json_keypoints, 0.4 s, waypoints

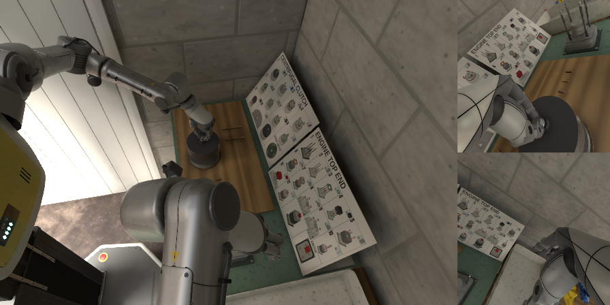R 553 -95 502, 0 0 -100, 100 0 0, 104, tips 9 -10 133, 25 112 135, 7 113 135, -11 113 131. L 477 446 144, 0 1 -100, -85 53 1, 3, tips 16 -36 134, 17 -64 135, 7 -47 71, -11 -44 62. Base. Camera 511 -262 1041, 6 57 -82, 100 -7 2
{"right": {"points": [553.0, -94.9, 621.8, 491.1, -95.3, 501.9, 614.8, -95.3, 501.8], "thumb": [8.8, -10.0, 133.1], "index": [24.9, 112.2, 134.9], "middle": [6.5, 112.7, 135.3], "ring": [-11.4, 113.1, 131.3]}, "left": {"points": [477.3, 444.5, 263.6, 467.3, 452.1, 143.7, 486.7, 439.9, 143.5], "thumb": [16.2, -36.4, 134.3], "index": [17.0, -63.9, 134.8], "middle": [7.1, -47.2, 71.4], "ring": [-10.9, -44.3, 62.3]}, "base": [0.0, 0.0, 0.000]}

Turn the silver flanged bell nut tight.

{"right": {"points": [554.2, -96.6, 621.3, 492.2, -96.8, 501.4, 615.9, -96.8, 501.2]}, "left": {"points": [477.5, 445.9, 263.5, 475.8, 456.1, 143.5, 478.7, 436.3, 143.4], "thumb": [17.3, -56.8, 127.2], "index": [19.9, -46.8, 128.6], "middle": [7.1, -48.3, 67.6], "ring": [-10.9, -46.6, 60.5]}, "base": [0.0, 0.0, 0.001]}
